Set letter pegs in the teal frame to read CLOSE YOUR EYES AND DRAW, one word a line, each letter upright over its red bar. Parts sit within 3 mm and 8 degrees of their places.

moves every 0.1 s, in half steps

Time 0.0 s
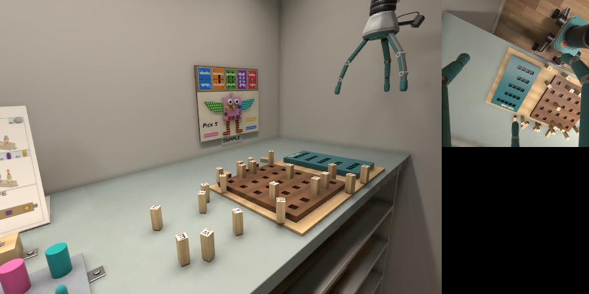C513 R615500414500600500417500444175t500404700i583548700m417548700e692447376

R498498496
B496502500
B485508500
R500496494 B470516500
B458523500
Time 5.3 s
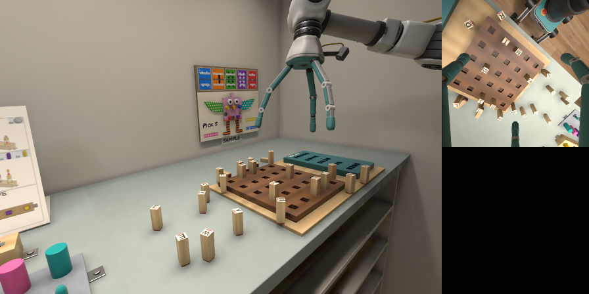C513 R544519377490598485434482427175t500404700i583548700m417548700e636474387

R457484485521490486500e442438496
R465486491519492489500e451444494
R473486492517494491500e458450495
R479490494514496493500e471460490
R486492495510498495500
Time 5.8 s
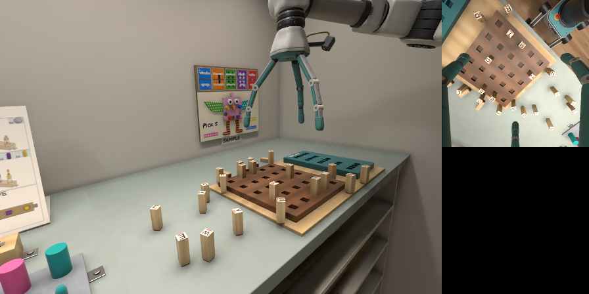C513 R538517376498600497437497422175t500404700i583548700m417548700e625462386

R490494497506498496500
R496494496504500498500
hold
hold
hold
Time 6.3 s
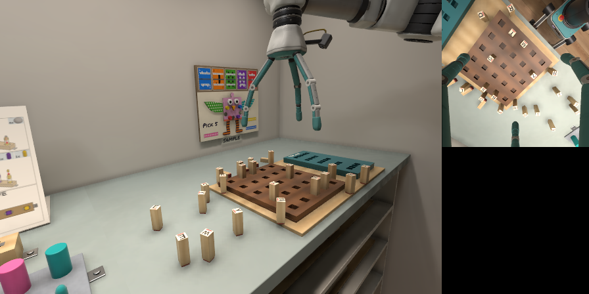C513 R537516376500600500437500422175t500404700i583548700m417548700e623460386

hold
hold
hold
R498496494
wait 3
R500498496
hold
Rt500501500i499499500m501499500
Rt500503501i496498501m504498501
R498498500t500514504i482490505m518490505
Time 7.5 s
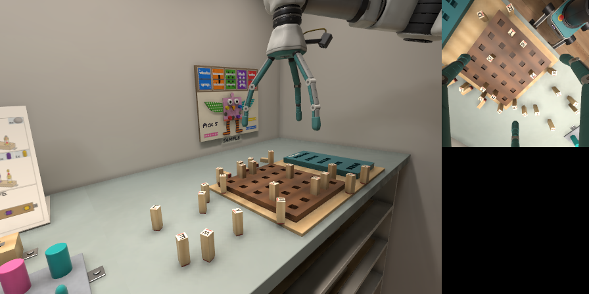C513 R537516375500600500437500422174t500406700i581546700m419546700e623460386

R494498502500502500500t500503500i498499500m502499500
R492500505t500501498i500500498m500500498
R489500509500504500500t500497498i504502497m496502497
R485502513500506500500t500503499
R481502515500508500500t500505500i497498500m503498500
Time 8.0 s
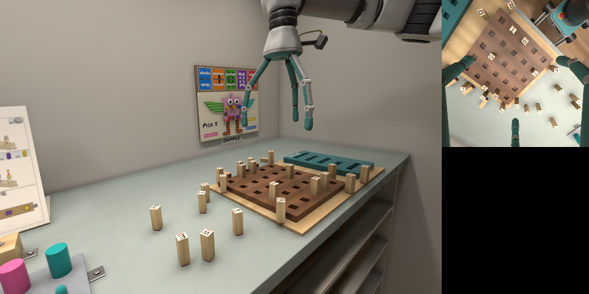C513 R535516377500600500436500423163t500411700i576544700m424544700e622460386

R479504518502510500500i497498500m503498500
R479504520502510500500t500505500i497498500m503498500
R479504520502510500500t500504500i497498500m503498500
R479506520500508500500t500504500i497498500m503498500
R479506520500508500500t500504500i497498500m503498500
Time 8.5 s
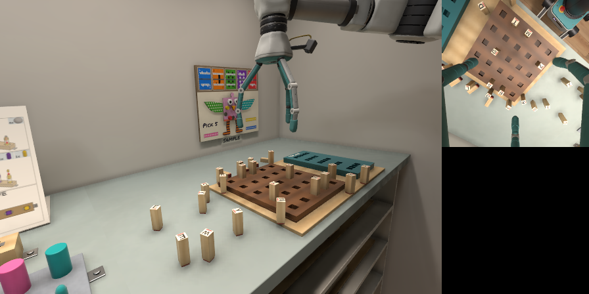C513 R531518382500600500430500428149t500419700i570540700m430540700e618460386

R479508520500510500500t500504500i497499500m503499500
R477508520500510500500t500504500i497499500m503499500
R477510520500510500500t500504500i497498500m503498500
R477510520502510500500t500504500i497498500m503498500
R479510520502510500500t500504500i497498500m503498500
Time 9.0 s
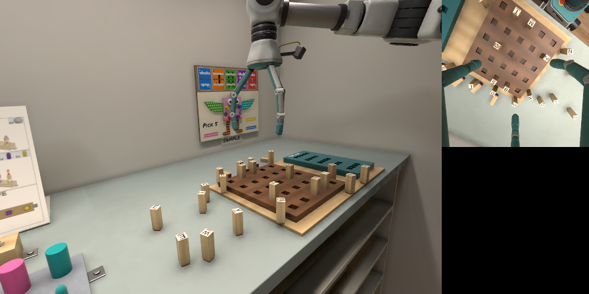C513 R527520386500600499426500433139t500425700i566538700m434538700e614461386

R479510520502508500500t500504500i497498500m503498500
R479512520500508500500t500504500i497498500m503498500
R480514522500508502500t500504500i495498500m504498500
R480514522500510502500t500504500i497498500
R479514520502510500500t500505500i496498500m505498500
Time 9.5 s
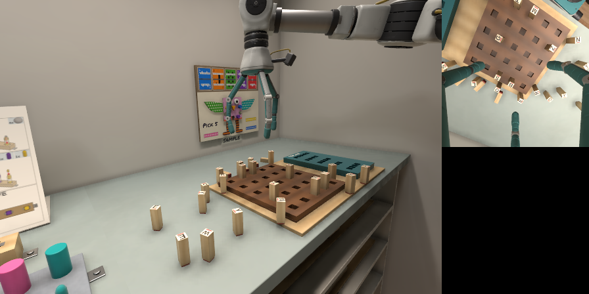C513 R522523392500600500422500438126t500432700i561535700m439535700e610463386

R477516520502510500500t500505500i497498500
R477516520502510500500t500505500i495497500m504497500
R479516520500510500500t500505500m503498500
R479516520500510500500t500505500i495497500m505497500
R479516520500508500500t500505500
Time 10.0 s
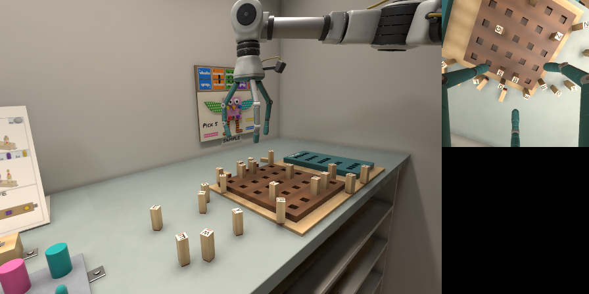C513 R518526396500600500418500443112t500440700i555532700m445532700e606464385

R477518520500508500500t500505500i496498500m505497500
R479516520502508502500t500504500i496498500
R479518520502510502500t500504500i496498500m504498500
R479516520502510500500t500504500i496498500m504498500
R479516520500510500500t500505500i496498500m504498500
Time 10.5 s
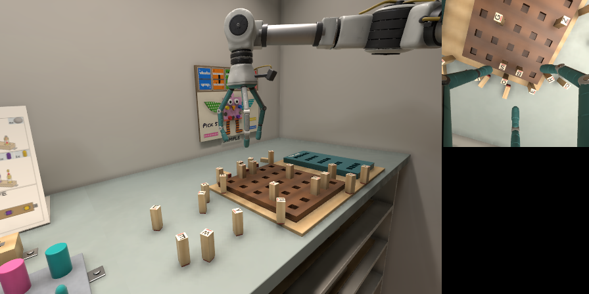C513 R514530400500600500414500448098t500447700i549529700m451529700e602466385

R477516520500510500500t500504500i496498500m504498500
R477516520500510500500t500504500i496497500m504497500
R479516520500510500500t500504500i496497500m504497500
R479516520502508500500t500505500i496497500m504497500
R479516520502508500500t500504500i496498500m504498500
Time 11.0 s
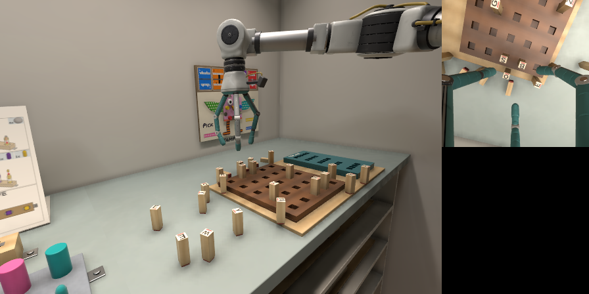C513 R510534406500600500411500455083t500455700i543524700m457524700e596468384

R479514520502508500500t500504500i496498500m504498500
R477514520500510502500t500504500i496498500m504498500
R477512520500510502500t500505500i496498500m504498500
R480512522500510500500t500504500i496497500m504497500
R479510520502510500500t500504500i495497500m505497500
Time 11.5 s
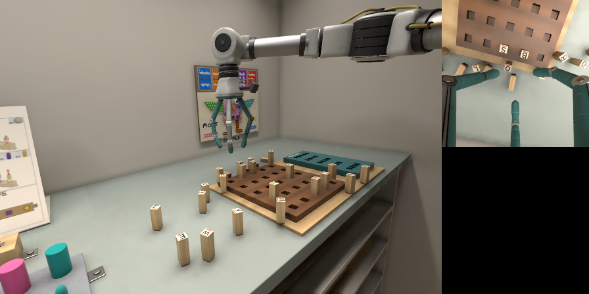C513 R506537410500600499408500460071t500460700i537521700m463522700e591470382

R479510520502510500500t500504500i495497500m505497500
R479510520502508500500t500505500i495498500m505498500
R479508520500508500500t500504500i495498500m505497500
R479508520500508500500t500503499i496498499m504498499
R479506520500510500500t500514497i483490496m518490496
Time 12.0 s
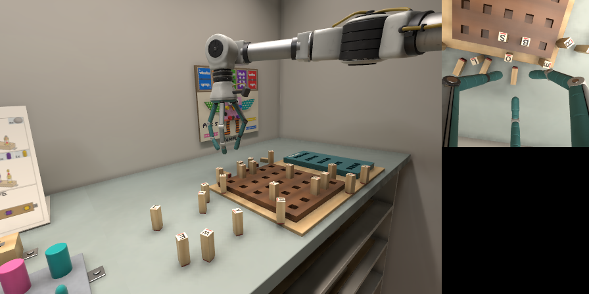C513 R501540414500600499406500466056t500467699i530518700m470517700e584472380

R479506520502510500500t500504500i497498500m503498500
R479506520502510500500t500503501i497498501m502498501
R479506520502510500500t500504500i495497500m505497500
R479504520502508500500t500500501i500500501m500500501
R481504517500508500500t500504499i496497499m505498499
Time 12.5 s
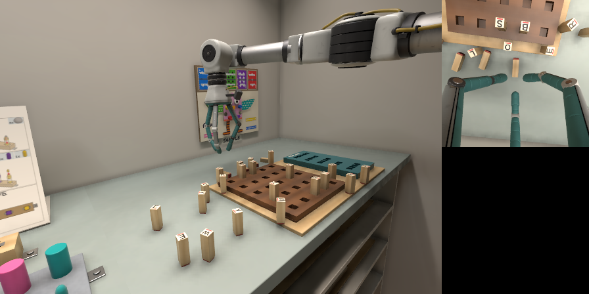C513 R497541420501600500404500473035t500475699i521512699m479512699e575474376

R483508513500508500500t500513497i484491495m516491495
R487514511t500503500i497498500m503498500
R490516507502504502500t500501502i500500502m499500502
R496514504t500496502
R498508500502502500500m498501501
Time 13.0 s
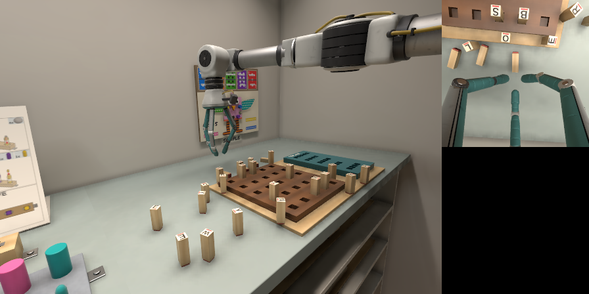C513 R494544422500600500403500476026t500480699i516510700m483509700e569476373

R500504498
hold
hold
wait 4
R504496494
hold
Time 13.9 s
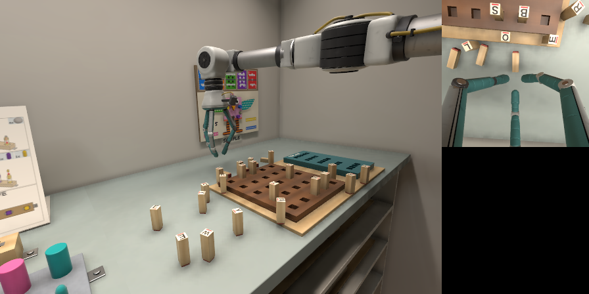C513 R494545423501600500403501477026t500481699i517510700m483509700e568476372

hold
hold
hold
R500520496
R500542496
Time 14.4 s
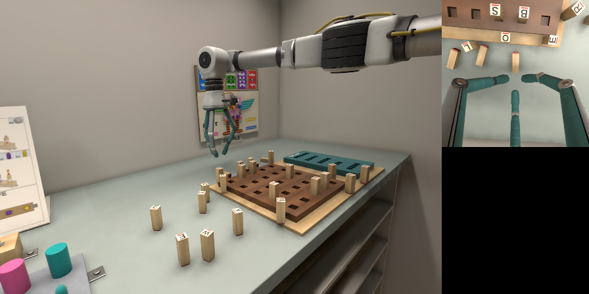C513 R494546422500600500403500477026t500481699i517510700m483509700e569477372

R500564496
R500570496500500502500
R502564494
R502552496t500502500i497498500m503499500
R502536494t500501500i497498499m503499499
